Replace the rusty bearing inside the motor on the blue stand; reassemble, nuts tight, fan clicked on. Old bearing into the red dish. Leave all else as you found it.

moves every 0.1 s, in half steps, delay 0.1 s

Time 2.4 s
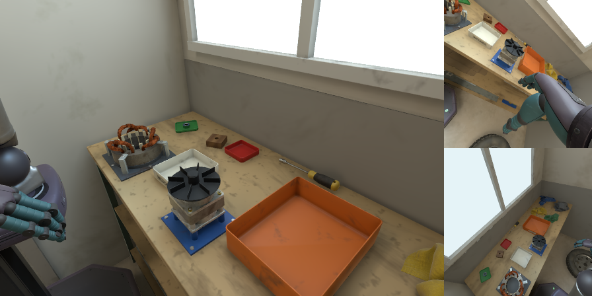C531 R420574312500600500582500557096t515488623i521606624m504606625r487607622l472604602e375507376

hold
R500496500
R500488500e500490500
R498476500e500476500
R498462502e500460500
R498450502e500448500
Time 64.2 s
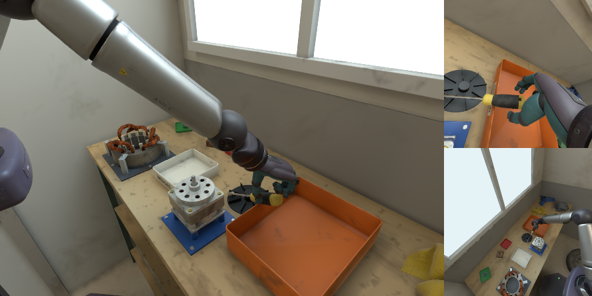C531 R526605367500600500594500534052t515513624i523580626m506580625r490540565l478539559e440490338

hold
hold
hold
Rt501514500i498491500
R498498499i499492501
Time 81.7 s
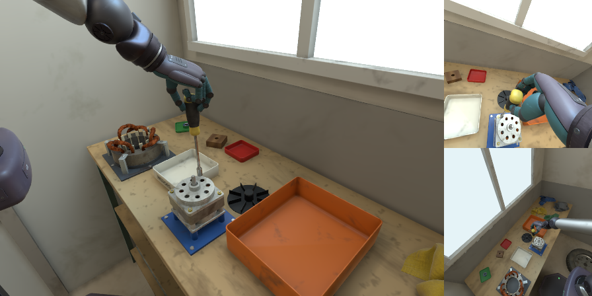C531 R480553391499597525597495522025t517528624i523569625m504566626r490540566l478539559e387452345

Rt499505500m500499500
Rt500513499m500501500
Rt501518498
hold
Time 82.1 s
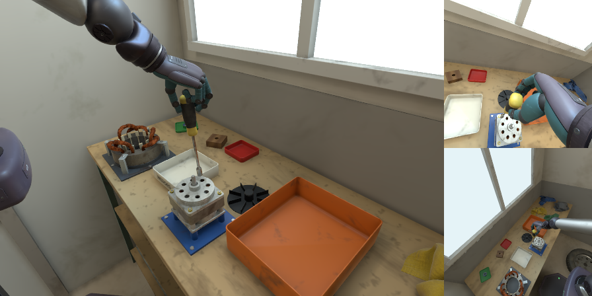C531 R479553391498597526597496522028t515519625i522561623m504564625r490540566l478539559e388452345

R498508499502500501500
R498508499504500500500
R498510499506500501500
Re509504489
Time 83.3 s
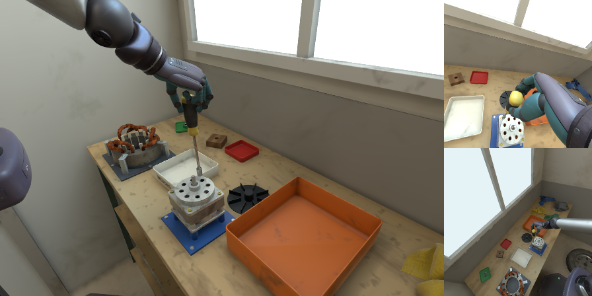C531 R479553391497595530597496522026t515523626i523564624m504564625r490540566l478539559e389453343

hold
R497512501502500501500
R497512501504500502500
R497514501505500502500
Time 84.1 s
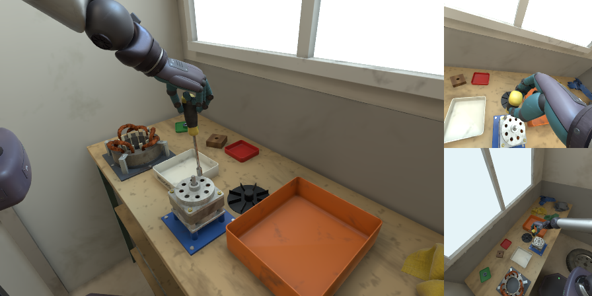C531 R479553391497595532597496522026t515523626i523564624m504564625r490540566l478539559e390453341

R497516501
hold
hold
hold
hold
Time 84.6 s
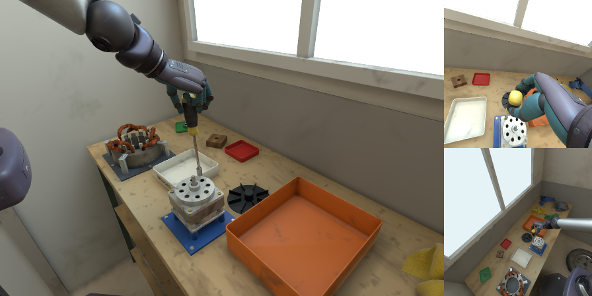C531 R479554391497594534597496522026t515523626i523564624m504564625r490540566l478539559e390453339

R497514503
R495514506
R492514512
R492514512
R493514510
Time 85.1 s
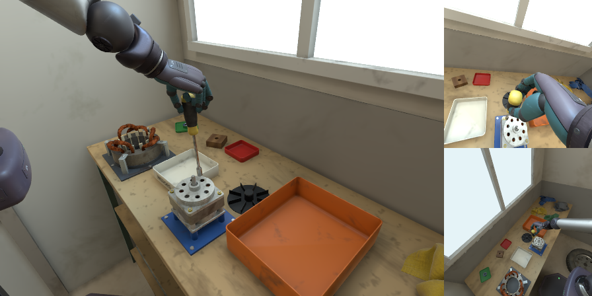C531 R479554392496594534597496522026t515523626i523564624m504564625r490540566l478539559e390453340

hold
R497514501
R498516499
hold
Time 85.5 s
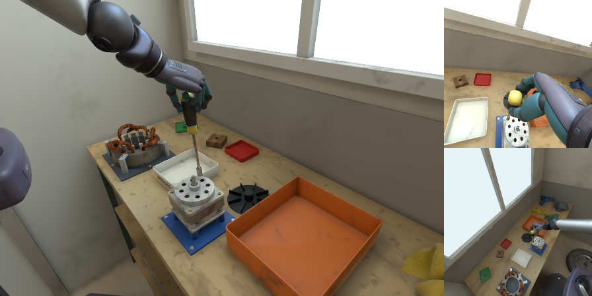C531 R478554393497594534597496522026t515523626i523564624m504564625r490540566l478539559e390453340

R498518499
R498518499
R496518498
R496518498
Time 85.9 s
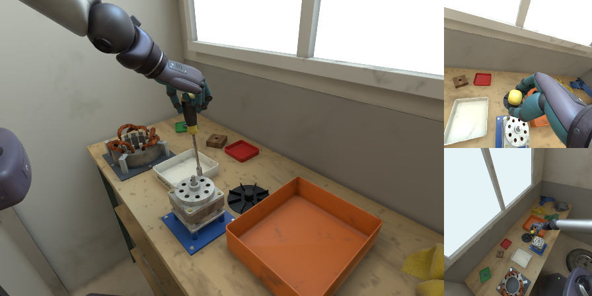C531 R479555393497594534597496522026t516523626i523564624m504564625r490540566l478539559e391453340

R497518497
R499518497
R499518497
R499520497
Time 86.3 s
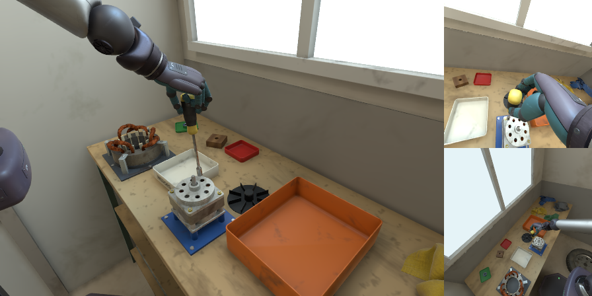C531 R478555393496594534597496522026t516523626i523564624m504564625r490540566l478539559e391454340

hold
R496520498
R496520498
R496522498
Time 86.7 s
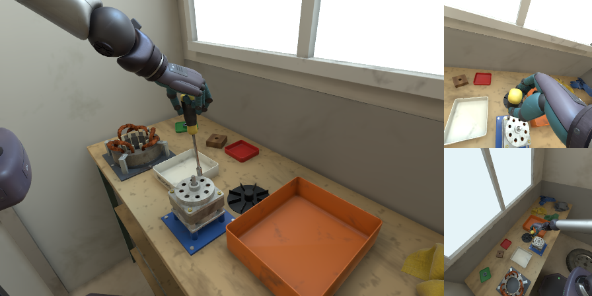C531 R479556393497594534597496522027t516523626i523564624m504564625r490540566l478539559e392454339

hold
R499518497
hold
hold
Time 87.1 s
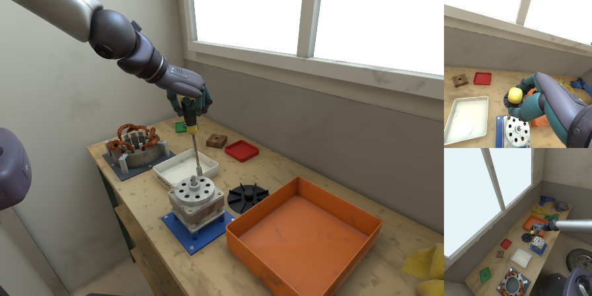C531 R478557393497594534597496522027t516523626i523564624m504564625r490540566l478539559e393454339

hold
R498512499
R498508499
R493506506
R491506511
hold
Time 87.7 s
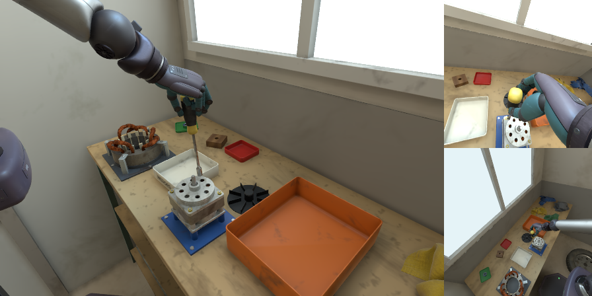C531 R478557393496594534597496522027t516523626i523564624m504564625r490540566l478539559e393454339

hold
R497506503
hold
hold
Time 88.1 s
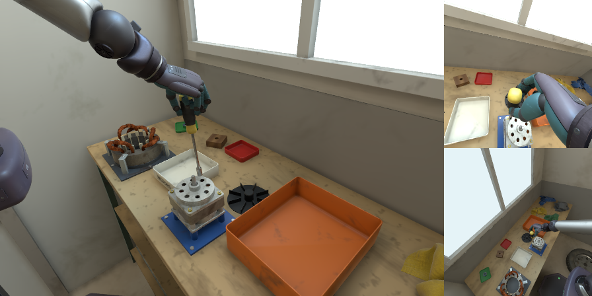C531 R478557395496594534597496522027t515523626i523564624m504564625r490540566l478539559e392454340

hold
R500504496501500503500
R501502492505500502500
R503502488507500503500
R504500486507500503500
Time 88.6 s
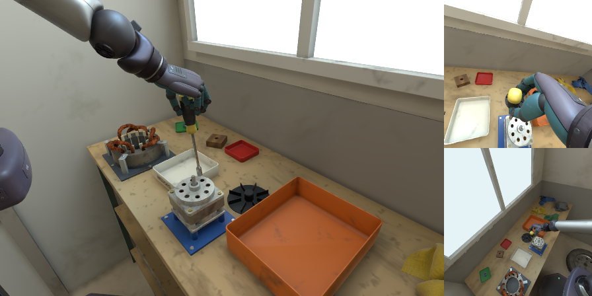C531 R478557395496594535597496522027t515523626i523564624m504564625r490540566l478539559e392454340

R504500486507500503500
R503500488507500503500
R503500488509500504500
R503498488509500504500
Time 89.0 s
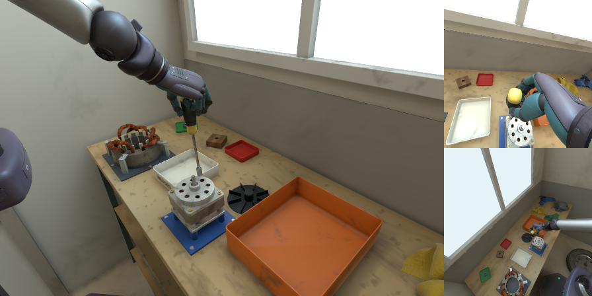C531 R478557393494592538598497522026t515523626i523564624m504564625r490540566l478539559e393455336

R502498490509500504500
R502498490507500503500
R503498493505500502500
R503498493505500502500
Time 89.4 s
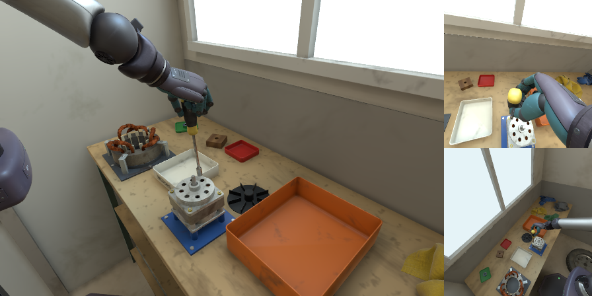C531 R479557392492590542598499522026t514523626i522565624m504565625r490540566l478539559e394456333

R502500495505500502500
R501500494
R501500494504500502500
R501498494504498502500
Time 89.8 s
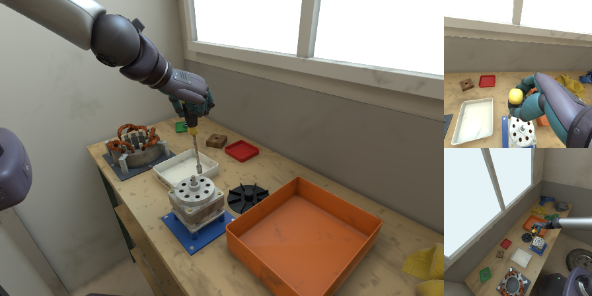C531 R479557391491589544598499522026t513524626i522565624m504565625r490540566l478539559e395457331

R501498494
R500500496504500502500e503502499
hold
hold
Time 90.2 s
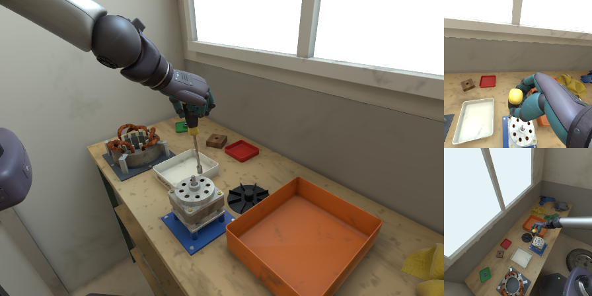C531 R480557390490588546598500522026t513524626i522565624m504565625r490540566l478539559e396458329

hold
hold
hold
hold
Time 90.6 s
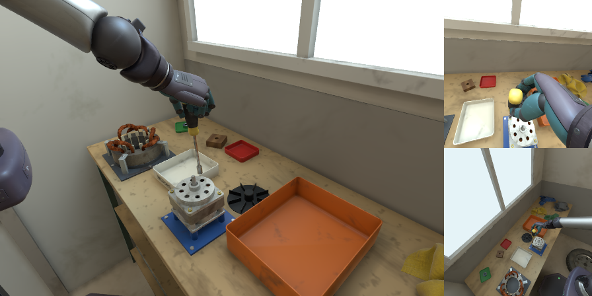C531 R480557390490588546598500522026t513524626i522565624m504565625r490540566l478539559e396457330

hold
R498496499
hold
hold
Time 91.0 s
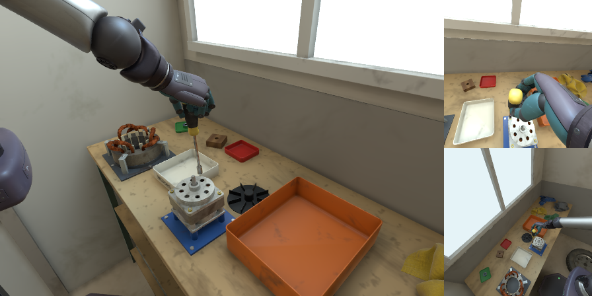C531 R480557390490588546598500522026t513524626i522565624m504565625r490540566l478539559e396457330

hold
hold
R498496499499500502500
R498492499500500504500
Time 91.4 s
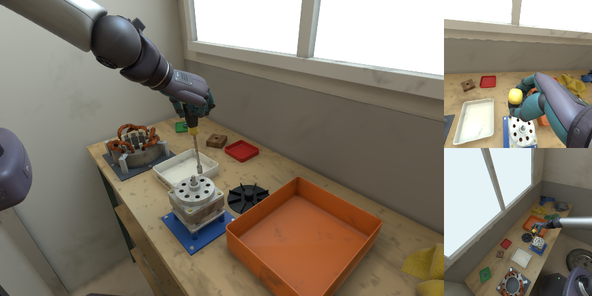C531 R480556390490588546598500522026t513524626i522565624m504565625r490540566l478539559e396457330

hold
hold
R498496499499500502500
R498498499
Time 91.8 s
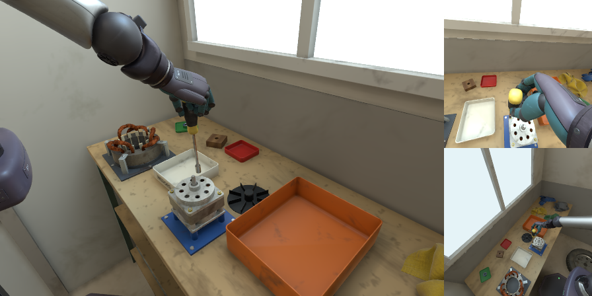C531 R480556390488588546598502522026t513524626i522565624m504565625r490540566l478539559e395457331

hold
hold
hold
hold
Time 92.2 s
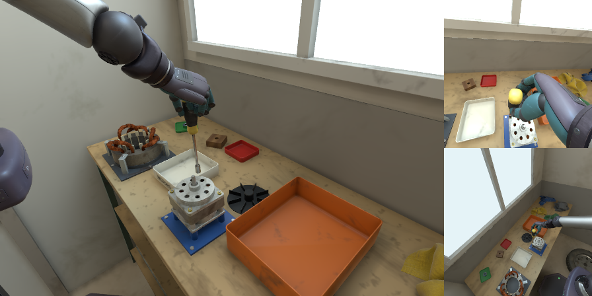C531 R480556390488588546598502522026t513524626i522565624m504565625r490540566l478539559e395457332

R498500499
R498502499
R497504501
R497504501
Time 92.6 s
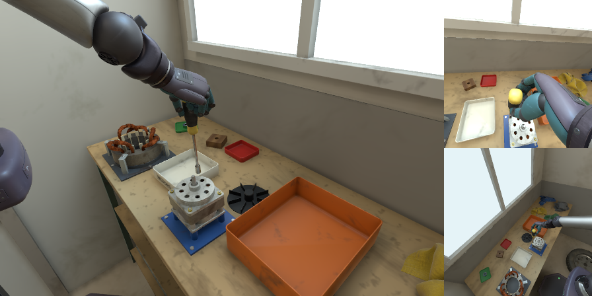C531 R480556390488588546598502522026t513524626i522565624m504565625r490540566l478539559e395457332

R498504499
R498504499
hold
R498502499
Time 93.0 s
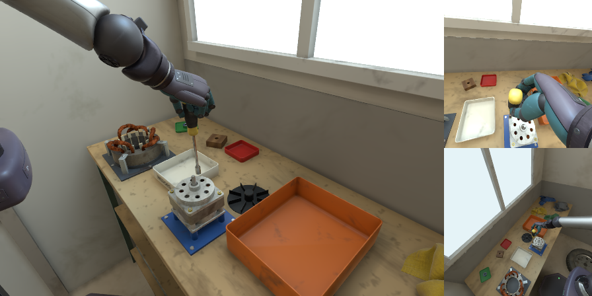C531 R480557391488588546598502522026t513524626i522565624m504565625r490540566l478539559e396457332

R498502499
R498502499
R498504499
hold
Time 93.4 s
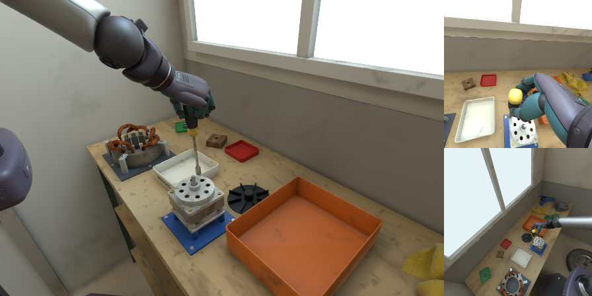C531 R480557391488588546598502522026t513524626i522565624m504565625r490540566l478539559e396457331

R498504499
R498504499
R498504499
R498504499
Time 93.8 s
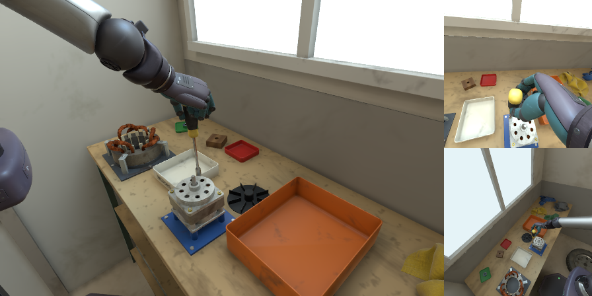C531 R480558391488588546598502522026t513524626i522565624m504565625r490540566l478539559e397458331

hold
hold
hold
hold
R493498501499496497500
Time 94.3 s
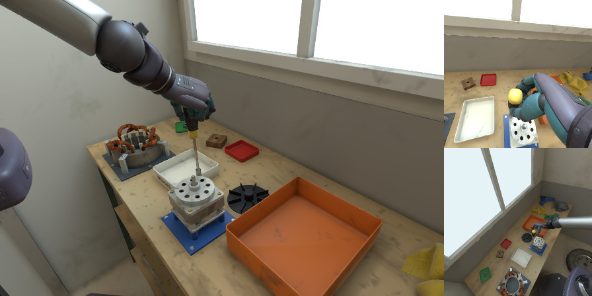C531 R480559391488588546598502522026t513524626i522565624m504565625r490540566l478539559e398458330

R486498507496492494500
R481498509494484489500
R477496512492474488500
R482496510493466490500
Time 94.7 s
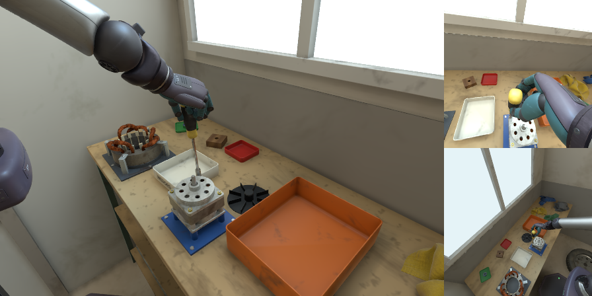C531 R478559392488589544596500526026t513524626i522565624m504565625r490540566l478539559e397458330

R490496508494456493500
R498498505496452498500
R500500504496448500500
R503500503497448503500
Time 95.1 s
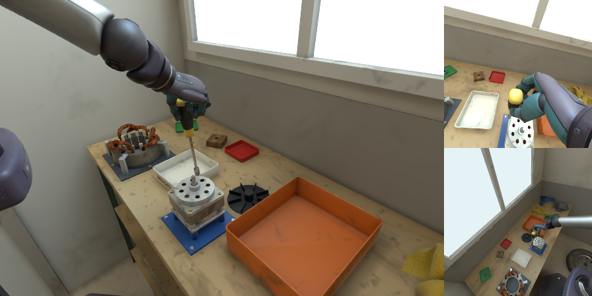C531 R476559393484591538590497544026t513524626i522565624m504565625r490540566l478539559e399460327

R503500503497446503500
R503500503497446503500
R501500503497446503500
R500500504496448500500
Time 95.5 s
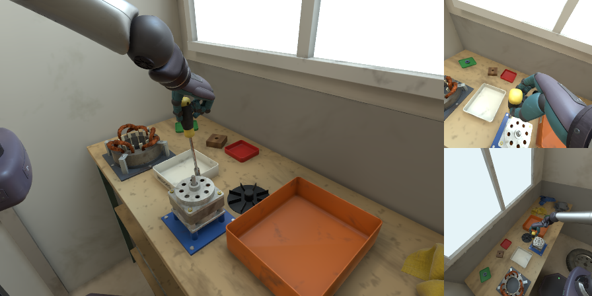C531 R477559393473591531574499567026t513524626i523565624m504565625r490540566l478539559e406464324

R500500504496448500500
R500500504496448500500
R500500504497446503500
R500500504497446503500
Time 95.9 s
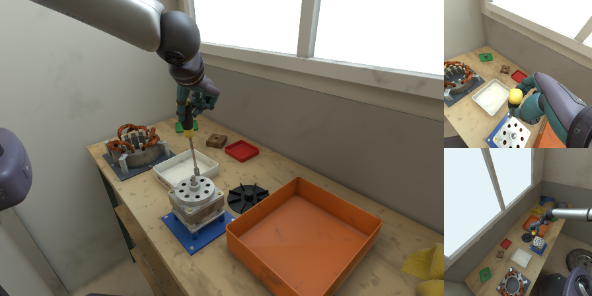C531 R477559394465592519550502586026t513524626i523565624m504565625r490540566l478539559e414469324

R499500506497446503500
R503500503497454503500
R507500499499466506500
R511502494502480510500
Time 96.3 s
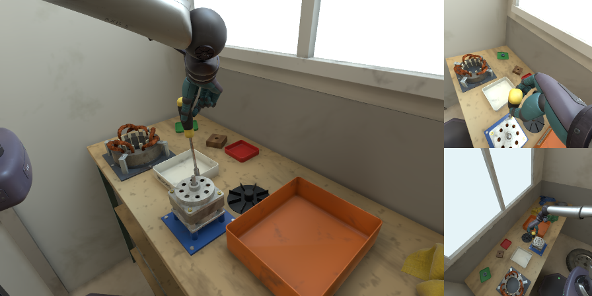C531 R477559394460591507526504597026t513524626i523565624m504565625r490540566l478539559e422474325

R515504491506496511500
R514506489506506511500
R511506490505510509500
R506506492504510506500
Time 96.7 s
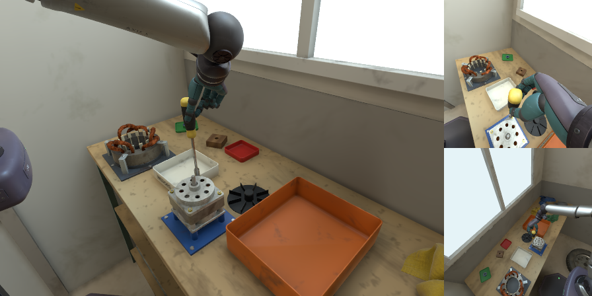C531 R479559393455589507522503598026t514523626i523564624m504565625r490540566l478539559e427479325

hold
hold
hold
R498500499
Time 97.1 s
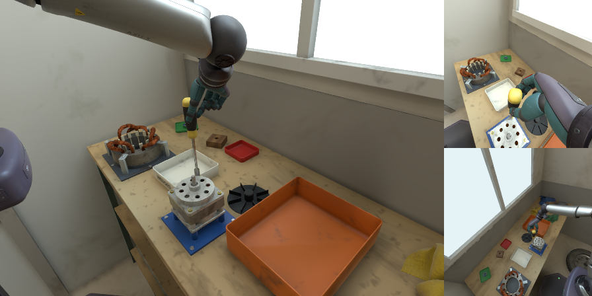C531 R480559392453588510525502597026t514524626i523564624m504565625r490540566l478539559e428480324

R498496499
hold
R496494498
R496496498
hold
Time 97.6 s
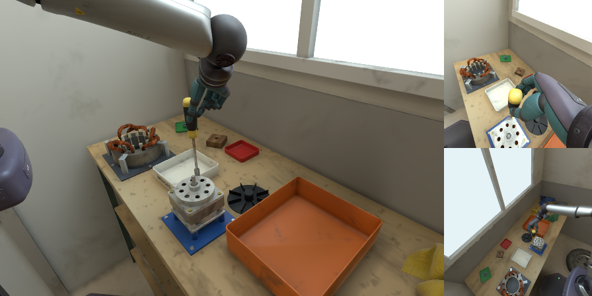C531 R480559392453588510525502597026t513524626i523564624m504565625r490540566l478539559e427480324

hold
hold
R500494500499500497500
R502490501
R502490501497500497500
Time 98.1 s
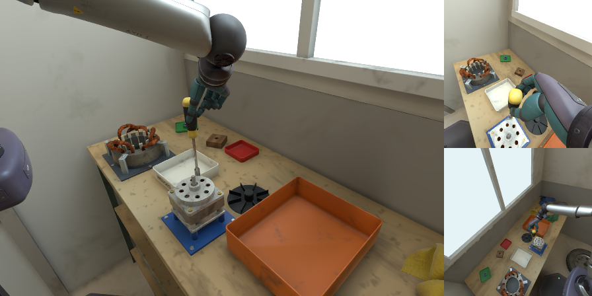C531 R480558392453588510525502597026t513524626i523564624m504565625r490540566l478539559e427480324

hold
hold
hold
hold
